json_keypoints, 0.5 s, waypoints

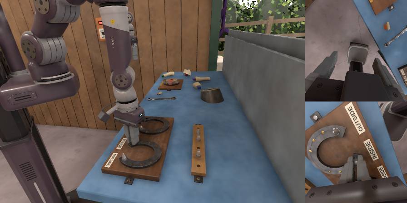R 235 -425 45, 0 1 -100, -42 91 1, 12. L 508 113 238, 0 0 -100, 0 -100 0, 94. Base. Camera 73 -873 390, 45 80 -40, 85 -52 -8
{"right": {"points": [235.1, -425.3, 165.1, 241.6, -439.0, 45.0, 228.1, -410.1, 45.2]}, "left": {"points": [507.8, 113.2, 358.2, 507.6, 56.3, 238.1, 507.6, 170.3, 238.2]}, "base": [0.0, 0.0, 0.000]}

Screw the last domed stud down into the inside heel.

{"right": {"points": [236.2, -425.0, 165.0, 228.2, -431.3, 45.0, 242.1, -416.9, 45.0]}, "left": {"points": [507.8, 113.5, 358.0, 507.7, 56.5, 238.0, 507.7, 170.5, 238.1]}, "base": [-0.2, 0.0, 0.000]}
